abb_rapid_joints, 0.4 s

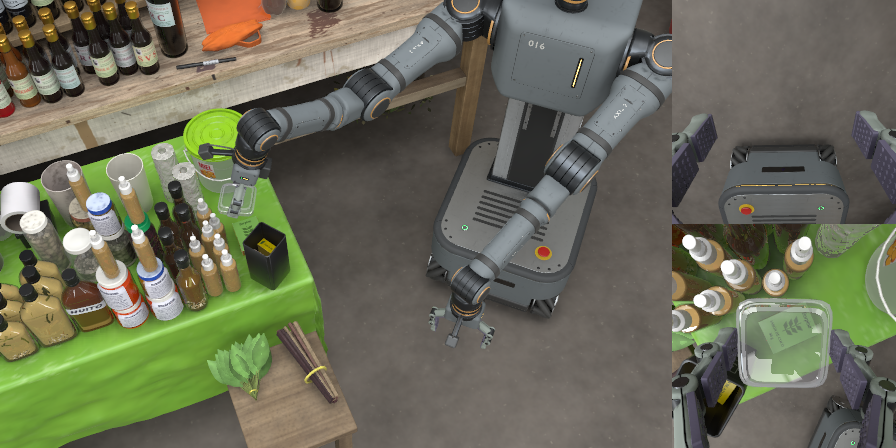R joints 70 27 47 -5 -106 44, 630 -534 777, 9 -31 -95, -95 -33 2, 75. L joints 60 -21 11 -11 -73 22, 605 -11 474, 0 0 -100, 0 -100 0, 106. Torso joints 414. Camera 1440 84 2056, -52 -25 -81, -40 92 -3
T_ROB_R: MoveAbsJ [69.5,27.0,46.8,-5.0,-105.9,44.3], vmax, fine, tool0;
T_ROB_R: g_MoveTo 75.2;
T_ROB_L: MoveAbsJ [60.1,-21.5,11.3,-11.1,-73.1,22.0], vmax, fine, tool0;
T_ROB_L: g_MoveTo 106.0;
Set_torso [414.4];

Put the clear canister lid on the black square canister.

T_ROB_R: MoveAbsJ [73.8,24.6,45.7,-4.4,-104.7,27.1], vmax, fine, tool0;
T_ROB_R: g_MoveTo 69.5;
T_ROB_L: MoveAbsJ [60.3,-21.5,10.9,-11.0,-73.0,22.1], vmax, fine, tool0;
